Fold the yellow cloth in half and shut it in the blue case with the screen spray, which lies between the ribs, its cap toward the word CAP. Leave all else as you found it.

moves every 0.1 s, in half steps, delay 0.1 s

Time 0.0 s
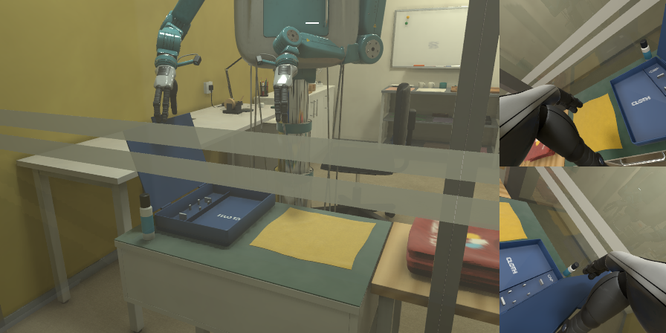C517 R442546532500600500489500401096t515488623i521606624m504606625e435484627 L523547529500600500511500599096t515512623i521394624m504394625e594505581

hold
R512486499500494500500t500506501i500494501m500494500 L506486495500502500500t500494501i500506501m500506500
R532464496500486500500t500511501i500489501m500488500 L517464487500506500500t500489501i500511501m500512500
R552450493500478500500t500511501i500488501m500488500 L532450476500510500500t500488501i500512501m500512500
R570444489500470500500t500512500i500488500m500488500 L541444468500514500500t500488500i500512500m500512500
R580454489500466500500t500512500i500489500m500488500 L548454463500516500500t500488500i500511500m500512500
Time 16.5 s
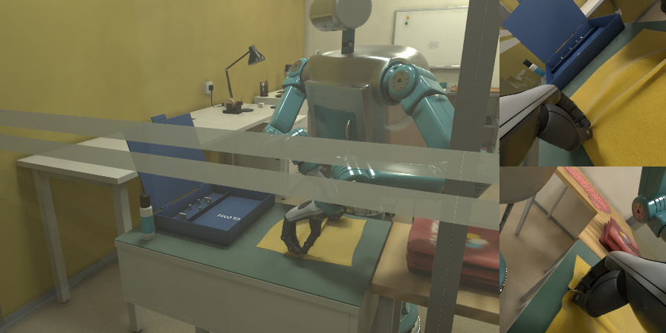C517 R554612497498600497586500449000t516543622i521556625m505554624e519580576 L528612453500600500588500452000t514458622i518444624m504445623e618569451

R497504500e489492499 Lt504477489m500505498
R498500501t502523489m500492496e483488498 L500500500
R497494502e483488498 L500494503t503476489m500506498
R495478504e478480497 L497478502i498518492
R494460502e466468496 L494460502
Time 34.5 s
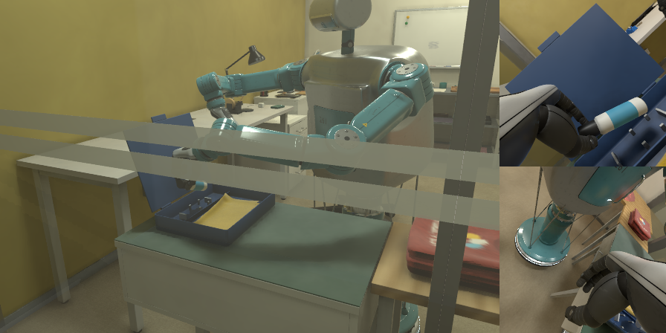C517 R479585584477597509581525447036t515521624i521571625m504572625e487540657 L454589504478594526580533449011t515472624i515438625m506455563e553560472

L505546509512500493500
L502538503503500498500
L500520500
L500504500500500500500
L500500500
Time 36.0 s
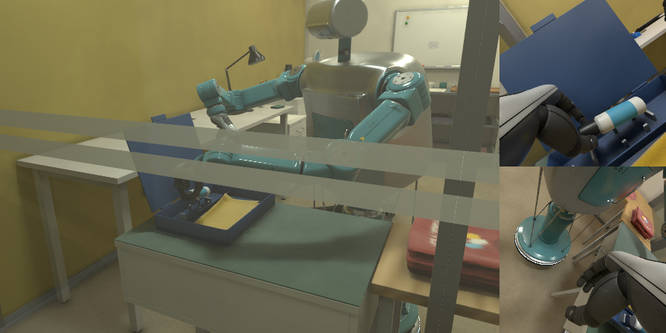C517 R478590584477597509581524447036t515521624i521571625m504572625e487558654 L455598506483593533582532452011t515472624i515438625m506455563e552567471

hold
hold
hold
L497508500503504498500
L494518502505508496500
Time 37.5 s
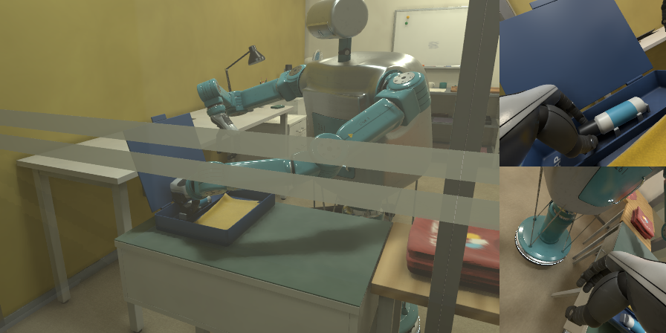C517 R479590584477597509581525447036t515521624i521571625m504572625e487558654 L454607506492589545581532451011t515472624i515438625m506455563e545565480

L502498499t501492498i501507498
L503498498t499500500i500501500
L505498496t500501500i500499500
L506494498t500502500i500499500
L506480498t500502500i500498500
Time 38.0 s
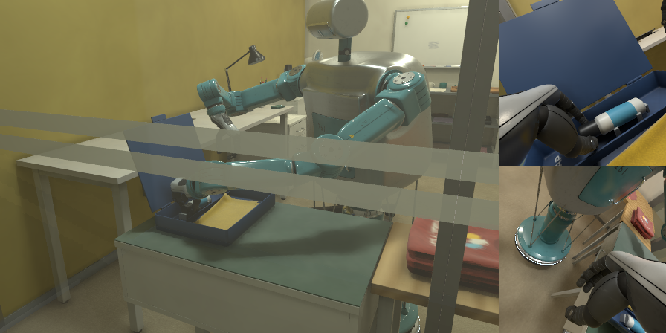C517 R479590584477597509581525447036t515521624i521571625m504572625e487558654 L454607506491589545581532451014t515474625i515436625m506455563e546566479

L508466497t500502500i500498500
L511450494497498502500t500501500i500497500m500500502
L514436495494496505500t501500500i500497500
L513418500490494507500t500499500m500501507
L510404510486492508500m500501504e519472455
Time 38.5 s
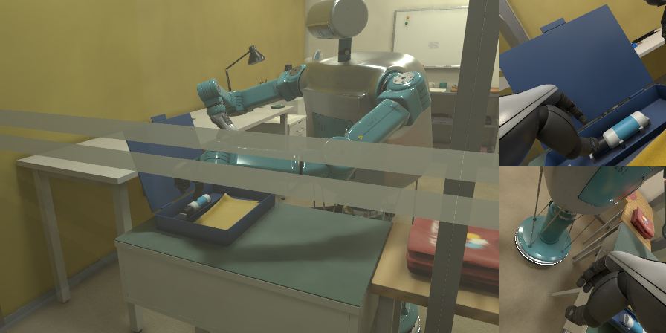C517 R479590584477597509581525447036t515521624i521571625m504572625e487558654 L457592505487591540581533452017t515475624i515432626m506456566e552565470

L500398526485490509500m500502505e501458469
L486396538486490511500m500501504e486450488
L481396545486492511500
L481396545486492508500m500500502
L483400543486492508500m500499502
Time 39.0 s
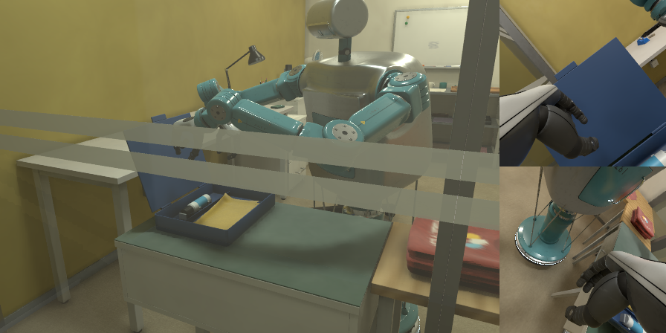C517 R479590584477597509581525447036t515521624i521571625m504572625e487558654 L454567512477593527582534454016t515475624i515432626m506458572e550555466

L485408539487492510500
L489426531490492507500
L491444525492494506500
L494470512
L498490504
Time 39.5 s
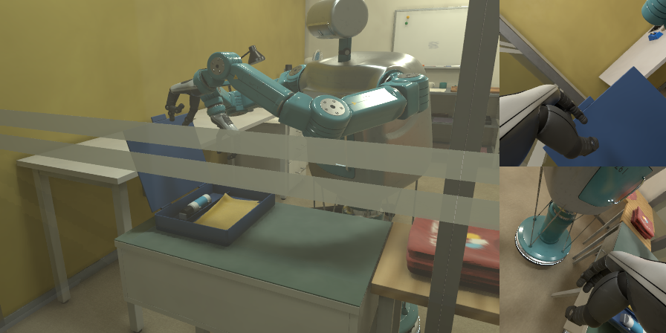C517 R479590584477597509581525447036t515521624i521571625m504572625e487558654 L451547521470594516583534456016t515475624i515432626m506457574e543541471

hold
hold
hold
L488490507t500503500i500497500
L471478515
L460470523
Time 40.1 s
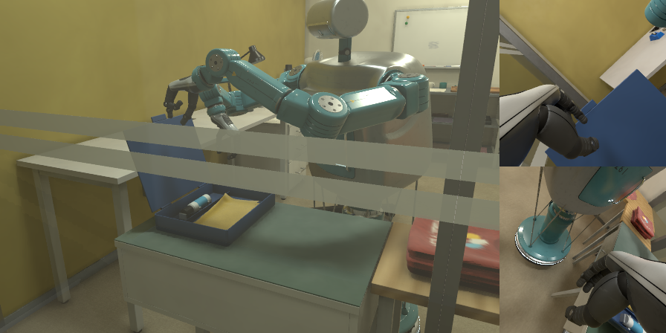C517 R479590584477597509581525447036t515521624i521571625m504572625e487558654 L448544522470594516583535456019t515477624i515430626m506457574e540539475

L454472525
L446486529e471458560
L445506530e474458561
L460524520498500501500e486478541
L482532509e495500514
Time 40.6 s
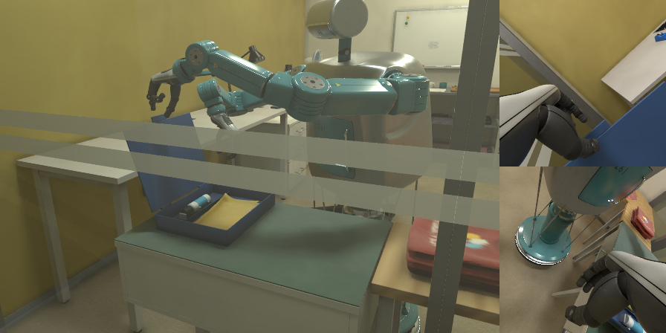C517 R478590584477597509581525447036t515521624i521571625m504572625e487557654 L435543529470594516583534456020t515478624i515429626m506457574e534529489

L505534496e505522481
L523530487501500502500
L542514475502500503500
L557496469502500503500
L569490462502500503500
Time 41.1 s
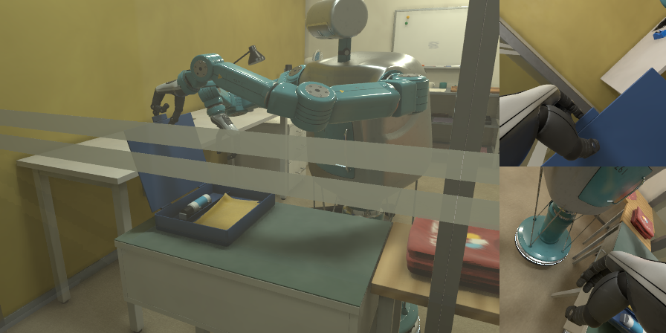C517 R478590584477597509581525447036t515521624i521571625m504572625e487558654 L441548526468593517582536456021t515478624i515428626m506457574e537535481

L577494459502500503500
L584504455504500505500
L590512453504502505500
L592520452504502505500
L589530452504500505500
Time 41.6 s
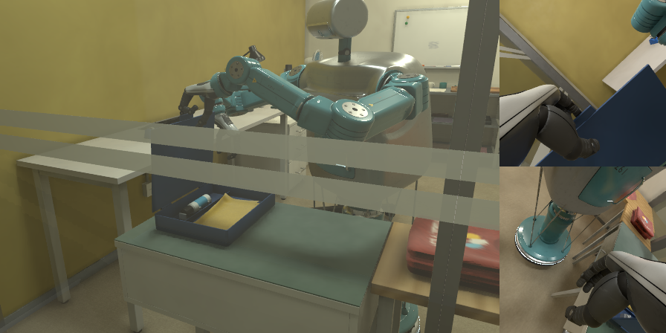C517 R479590584477597509581525447036t515521624i521571625m504572625e487558654 L465549513463591519580542457021t515478624i515428626m506457574e557545456

L586540454504500505500
L580550456504502505500e596534451
L575560460504502505500e600530459
L572568462504500505500
L564574466504500505500
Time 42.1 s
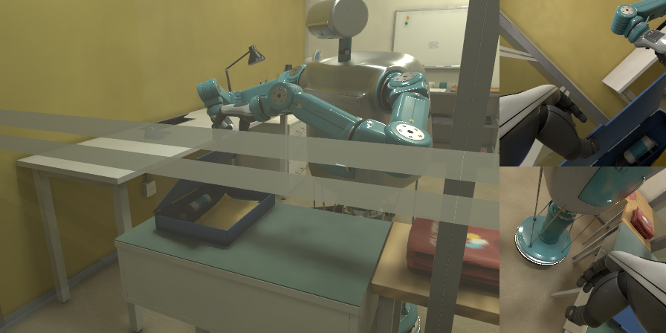C517 R479590584477597509581525447036t515521624i521571625m504572625e487558654 L486563502458588522578548459021t515478625i515428626m506457574e583554443

L557578469504500505500
L546578475504502505500
L537576479502502503500
L528570484502500503500
L521562489502500503500
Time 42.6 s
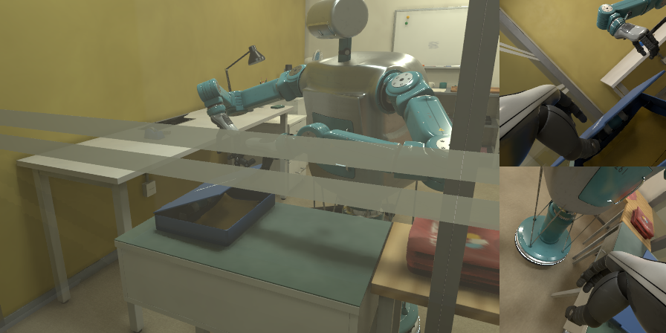C517 R479590584477597509581525447036t515521624i521571625m504572625e487558654 L497581496454585524575552460021t515478625i515428626m506457574e599559442

L515552493502500503500
L509546495
L508542497501500502500
L505538496
L503532498501500502500t501499500
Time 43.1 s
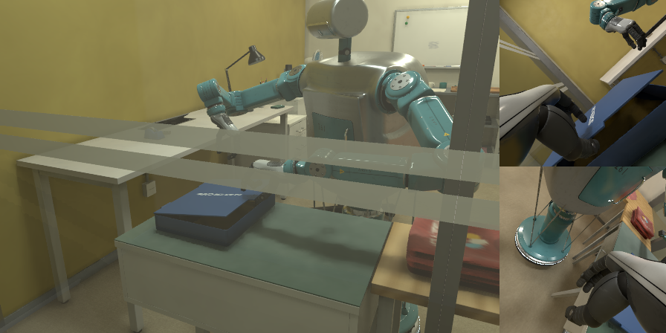C517 R479590584477597509581525447036t515521624i521571625m504572625e487558654 L500595495452584526574555461021t515478625i515428626m506457574e606562443

L502524499
L502520499
L500514500
L501510502
L500506500501500502500t500499499
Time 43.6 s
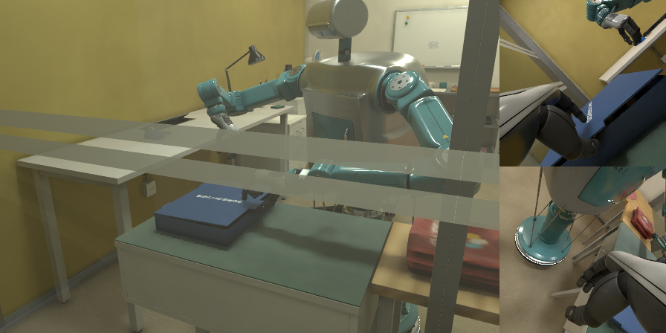C517 R479590584477597509581525447036t515521624i521571625m504572625e487558654 L501600494451583526574555461021t516478625i515428626m506457574e606564443

L500504500
L500504500
L500504500
L500504500
L500504500
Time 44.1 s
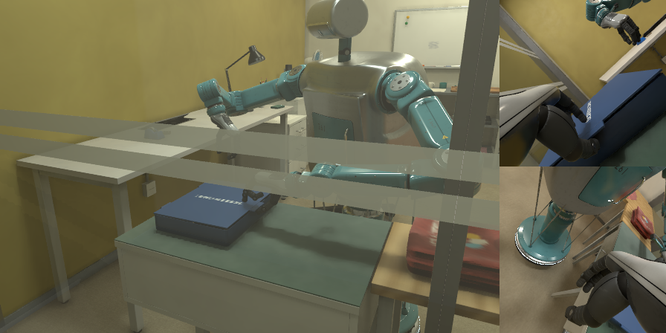C517 R479590584477597509581525447036t515521624i521571625m504572625e487558654 L501601494451583527573556461020t516478624i515428626m506457574e607564443

L500504500t499499501
L500504500
L500504500
hold
hold
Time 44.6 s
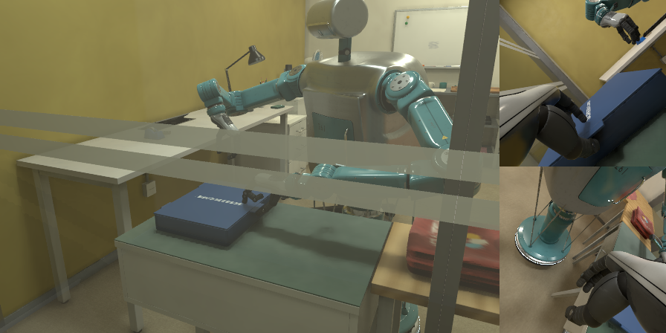C517 R479590584477597509581525447036t515521624i521571625m504572625e487558654 L501602494451583527573556461020t515477625i515428626m506457574e606564443

Lt500501500
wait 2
L515500491
L532498483498500501500
L544486479
L550472479e542442483
L548448483e545436486
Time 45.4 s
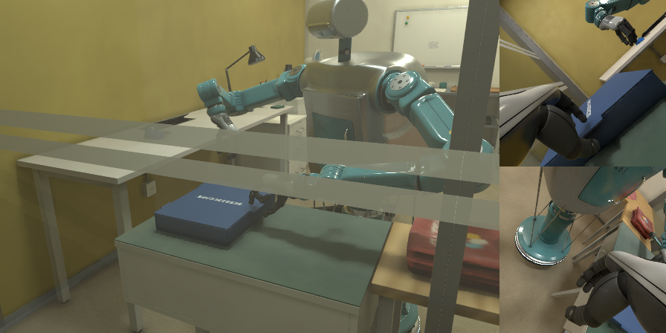C517 R479590584477597509581525447036t515521624i521571625m504572625e487558654 L508601491450583526573556461021t515478625i515428626m506457574e614556441

L543428490
R500500500 L541422494
L538428496
L530440497
L523452497
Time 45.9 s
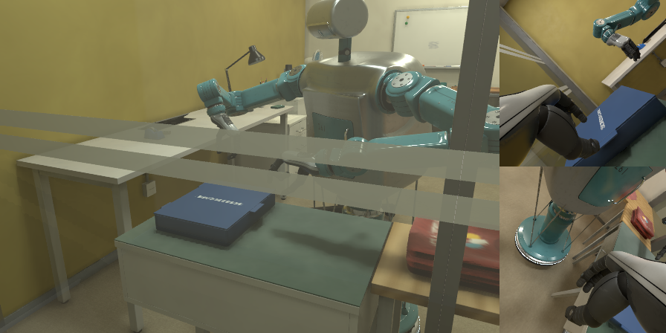C517 R479590584477597509581525447036t515521624i521571625m504572625e487558654 L519582488450583526573556461021t515478625i515428626m506457574e626542440

L513474497
L503490500
hold
hold
hold
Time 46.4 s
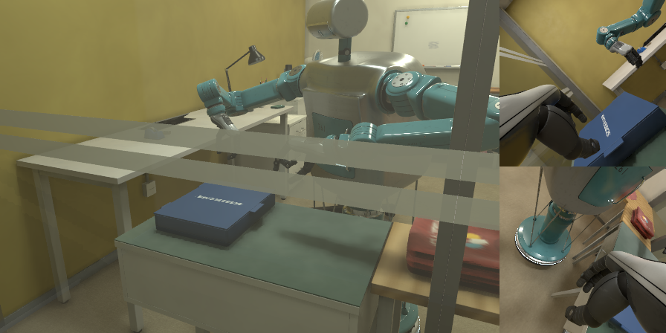C517 R478590584477597509581525447036t515521624i521571625m504572625e487558654 L521578488450583526573556461021t515478625i515428626m506457574e628540440

hold
hold
hold
hold
hold
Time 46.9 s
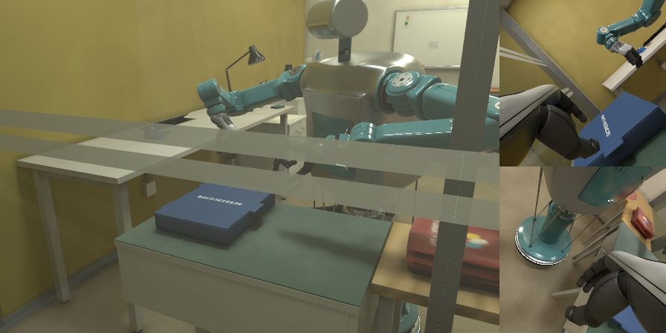C517 R479590584477597509581525447036t515521624i521571625m504572625e487558654 L521578488450583526573556461021t515478625i515428626m506457574e628540440

hold
hold
hold
hold
hold
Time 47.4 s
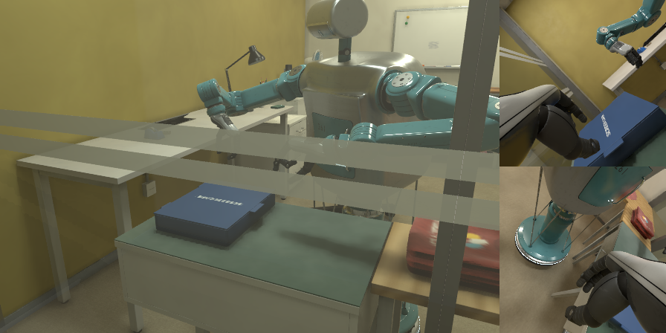C517 R479590584477597509581525447036t515521624i521571625m504572625e487558654 L521578488450583526573556461021t515478625i515428626m506457574e628540440

done
